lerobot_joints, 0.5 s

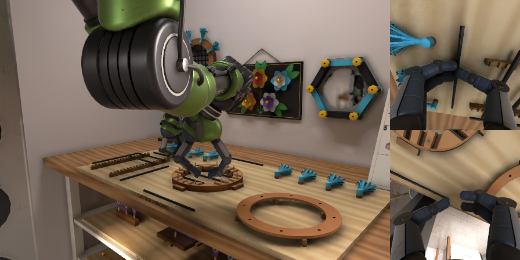R joints -20 -13 107 37 -103 80, 323 -68 820, 2 -3 -100, 59 -81 3, 17, tips 0 -18 129, 12 17 131, -12 17 131. L joints 10 34 35 -6 -103 -10, 567 317 755, 9 0 -100, -100 0 -9, 0, tips 0 9 129, 12 -5 131, -12 -5 131. Torso joints 694. Base. Camera -182 -543 1048, 70 70 -17, 70 -71 -2
{"right_j1.pos": -20.1, "right_j2.pos": -13.0, "right_j3.pos": 106.6, "right_j4.pos": 37.5, "right_j5.pos": -102.7, "right_j6.pos": 79.6, "right_grip.pos": 14, "right_thumb_x.pos": 0.0, "right_thumb_y.pos": -17.5, "right_thumb_z.pos": 129.1, "right_index_x.pos": 11.5, "right_index_y.pos": 16.5, "right_index_z.pos": 130.5, "right_middle_x.pos": -11.5, "right_middle_y.pos": 16.7, "right_middle_z.pos": 130.7, "left_j1.pos": 10.1, "left_j2.pos": 33.6, "left_j3.pos": 35.1, "left_j4.pos": -5.9, "left_j5.pos": -102.9, "left_j6.pos": -9.6, "left_grip.pos": 0, "left_thumb_x.pos": 0.0, "left_thumb_y.pos": 9.2, "left_thumb_z.pos": 129.1, "left_index_x.pos": 11.5, "left_index_y.pos": -5.0, "left_index_z.pos": 130.9, "left_middle_x.pos": -11.5, "left_middle_y.pos": -5.0, "left_middle_z.pos": 131.1, "t1.pos": 694.2, "forward.pos": 0.0, "left.pos": 0.0, "turn_left.pos": 0.0}

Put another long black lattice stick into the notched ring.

{"right_j1.pos": -20.1, "right_j2.pos": -13.0, "right_j3.pos": 106.6, "right_j4.pos": 37.5, "right_j5.pos": -102.7, "right_j6.pos": 79.6, "right_grip.pos": 14, "right_thumb_x.pos": 0.0, "right_thumb_y.pos": -17.6, "right_thumb_z.pos": 129.0, "right_index_x.pos": 11.5, "right_index_y.pos": 16.8, "right_index_z.pos": 130.6, "right_middle_x.pos": -11.5, "right_middle_y.pos": 16.2, "right_middle_z.pos": 130.6, "left_j1.pos": 10.3, "left_j2.pos": 30.4, "left_j3.pos": 43.4, "left_j4.pos": -5.7, "left_j5.pos": -106.9, "left_j6.pos": -10.3, "left_grip.pos": 0, "left_thumb_x.pos": 0.0, "left_thumb_y.pos": 1.2, "left_thumb_z.pos": 124.3, "left_index_x.pos": 11.5, "left_index_y.pos": 2.1, "left_index_z.pos": 126.8, "left_middle_x.pos": -11.5, "left_middle_y.pos": 2.1, "left_middle_z.pos": 127.1, "t1.pos": 694.3, "forward.pos": 0.1, "left.pos": 0.1, "turn_left.pos": 0.0}
